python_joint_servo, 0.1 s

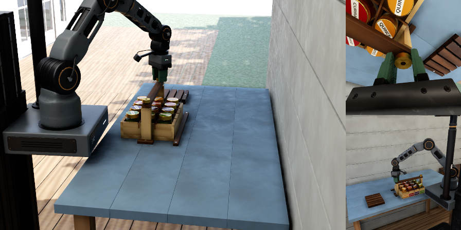R joints -54 34 90 0 56 -167, 355 406 966, -1 0 -100, -65 76 0, 29. Torso joints 513. Base. Camera 562 -1474 1492, -8 94 -34, 100 8 1
arm.servo_j([-0.941, 0.596, 1.577, 0.003, 0.976, -2.914])
arm.gripper.move(0.029)
torso.move(0.513)
base.move(0.000, 0.000, 0.000)

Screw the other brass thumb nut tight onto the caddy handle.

arm.servo_j([-0.942, 0.595, 1.579, 0.000, 0.972, -2.811])
arm.gripper.move(0.021)
